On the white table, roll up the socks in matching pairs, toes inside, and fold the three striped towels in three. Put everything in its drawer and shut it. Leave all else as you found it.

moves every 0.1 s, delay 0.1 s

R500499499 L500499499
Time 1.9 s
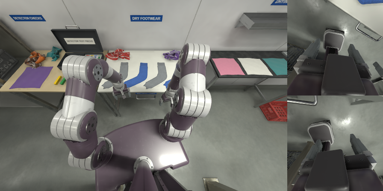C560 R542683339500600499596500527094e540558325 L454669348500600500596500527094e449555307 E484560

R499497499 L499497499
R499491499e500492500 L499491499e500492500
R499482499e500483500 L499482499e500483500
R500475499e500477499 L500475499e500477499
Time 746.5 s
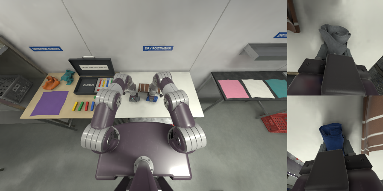C560 R517730372500600500519500598045e524609342 L470729373500600500489500401045e464611340 E500560

hold
R500500499500500500497 L500500499501500500497
R500500499500500500509 L500499499501500500509
R500499499500500500497 L500499499500500500497
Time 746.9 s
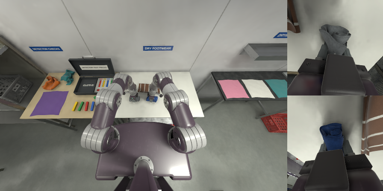C560 R517730372500600500519500598044e524610342 L470729373500600500489500401043e464611340 E500560

hold
R500499499500500500497
L500499499500500500497
R500499499500500500497
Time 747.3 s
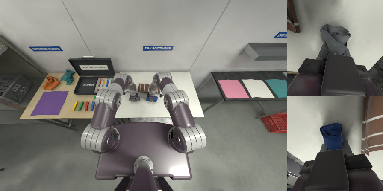C560 R517730371500600500519500598038e524610342 L470729373500600500489500401037e464611340 E500560

hold
hold
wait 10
R500493499 L500493499
R500486499 L500486498
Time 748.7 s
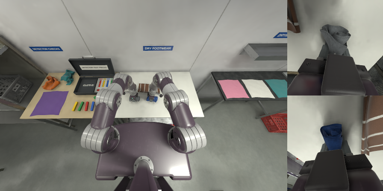C560 R517729371500600500519500598035e524609342 L470728373500600500489500401037e464610340 E500560

R500484498500500500497 L500484498500500500497
R500485496500500500496 L500486497500500500496
R500487495501499500500 L500487495501499499509
R500488495501498500497 L501488495
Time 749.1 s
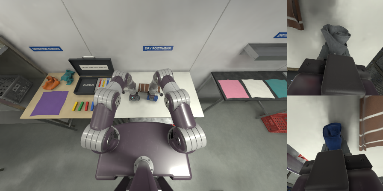C560 R517723371500600501519499598032e524602341 L470723372500600501490501401037e463604340 E500560

R499489493501498500500 L502489493501499500500
R499490490502498500500 L502490490501499500500
R500491487502497500500 L503491488502499499500
R500492486502497500500 L504492486502499499500
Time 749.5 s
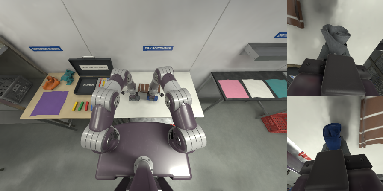C560 R516719367499600503515497599030e523597340 L471719369501600503491503400037e464598338 E500560

R499493484501498501500 L504494484
R499494484501498501500 L504495484501499500500
R500496489 L503497489501499500500
hold
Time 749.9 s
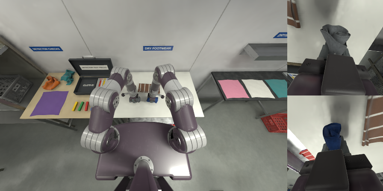C560 R516717362498600505513495599030e522593339 L472717363501600505493505400037e466595337 E500560

L500499499
hold
hold
hold
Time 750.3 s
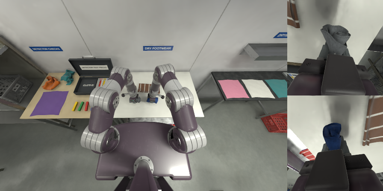C560 R516717361498600505513495599030e522593339 L472717363501600505493505400037e466595336 E500560

hold
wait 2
L500499499 B496500500
B486499500
L500498497 B471498500
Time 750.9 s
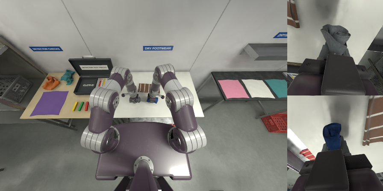C560 R516717361498600505513496599030e522593336 L472717363501600505493505400037e466594334 E500560

R500497495 B457498500
B447498500
B442497500
B442497501
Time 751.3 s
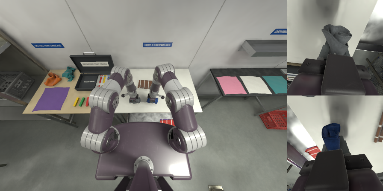C560 R516717361498600505513495599030e522592335 L472716362501600505493505400037e466594332 E500560

B447497501
B457498500
B470498500
B485499500
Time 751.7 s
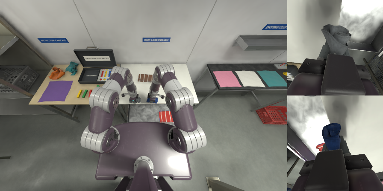C559 R516717363498600505513495599030e522593340 L472716364501600505493505400037e466595337 E500560

hold
hold
hold
hold
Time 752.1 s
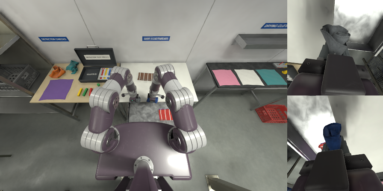C560 R516717362498600505513495599030e522593338 L472717363501600505493505400037e466595336 E500560

hold
hold
hold
hold
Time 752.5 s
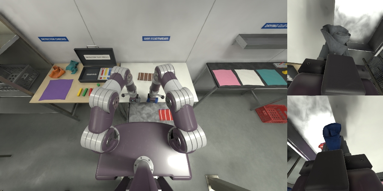C560 R516717362498600505513495599030e522593339 L472717363501600505493505400037e466594337 E500560

hold
R500499499 L500499499
hold
R499500495 L501499495
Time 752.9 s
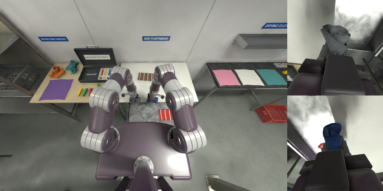C560 R516717361498600505513495599030e522593338 L472717363501600505493505400037e466594336 E500560

R497503488500499500500 L504502487500499500500
R496505482500498500500 L506505481500498500500
R496507481500497500500 L505508480500498500500
R497509484 L504509483500498499500
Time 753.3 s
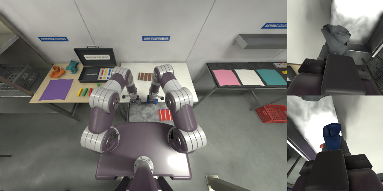C560 R515719357498600505511495599030e520594338 L474718358501600505495505400037e468595335 E500560

R499511488500499500500 L502510487
R500512490 L500512490
R499514492 L500514492
R499516492 L500515493
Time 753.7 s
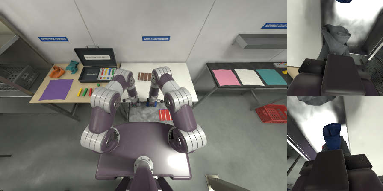C560 R514724352498600505509495599030e518599338 L474724353502600505496505400037e469599335 E500560

R500517493e498517505 L500517493
R500517495 L500518494
R500519496 L500519495
R500518497 L500518497
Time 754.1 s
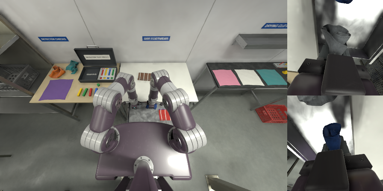C560 R514732350498600505509495599030e517606339 L474731351502600505496505400037e470607335 E500560

R501510498 L500510498
hold
R500499499
hold
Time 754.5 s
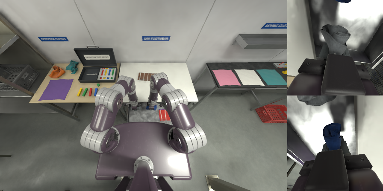C560 R514736349498600505509495599030e517609339 L474735350502600505496505400037e470610334 E500560

hold
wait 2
L501499500
hold
L500499500
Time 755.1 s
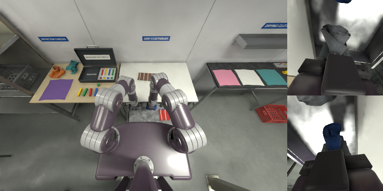C560 R514736350498600505509495599030e517609339 L475735350502600505496505400037e470610334 E500560

hold
hold
R500506498 L500506497
R500513497 L500513496
